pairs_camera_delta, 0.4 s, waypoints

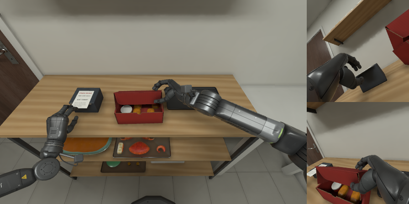R 13 -33 603, -79 31 52, -3 -88 47, 48, tips 16 15 124, 23 76 125, 6 79 125, -10 41 62, -21 40 56. L -339 51 598, 1 -38 92, 0 92 38, 26, tips 15 -26 124, 24 -67 125, 7 -67 125, -10 -40 66, -21 -40 59. Base. Head 0 46. Camera 555, 0 -68 -74

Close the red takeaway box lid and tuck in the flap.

R: position x=+1 y=+19 z=+10 rotation rx=+11.3 ry=-0.1 rz=+0.0 grip=-2 thumb thumb_x=-2 thumb_y=+2 thumb_z=+0 index index_x=+0 index_y=+0 index_z=+0 middle middle_x=+0 middle_y=-1 middle_z=+0 ring ring_x=+0 ring_y=+0 ring_z=+2 little little_x=+0 little_y=+0 little_z=+1 | L: position x=+0 y=-1 z=+4 rotation rx=+0.0 ry=+0.1 rz=-0.1 grip=+1 thumb thumb_x=+0 thumb_y=-1 thumb_z=+0 index index_x=+0 index_y=+0 index_z=+0 middle middle_x=+0 middle_y=+0 middle_z=+0 little little_x=+0 little_y=+0 little_z=+0 | base forward=+0 left=+0 turn_left=+0.0 | head pan=-0.2 tilt=-0.1
